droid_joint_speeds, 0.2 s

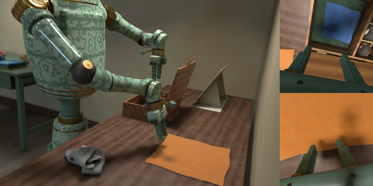R joints 49 2 -74 59 52 -79 80, 515 -2 63, 34 1 -94, 5 -100 0, 42. L joints 39 64 -47 126 108 -118 93, 341 297 240, 1 -1 -100, -1 100 -1, 61. Torso joints 481. Base. Camera 822 -898 516, -42 87 -28, 89 45 7

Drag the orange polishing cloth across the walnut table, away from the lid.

[0.01, -0.38, -0.07, -0.95, -0.22, 0.67, -0.37, 0.64, 0.00, 0.00, 0.00, 0.00, 0.00, 0.00, 0.00, 0.45, 0.000, 0.000, 0.000, 0.00]
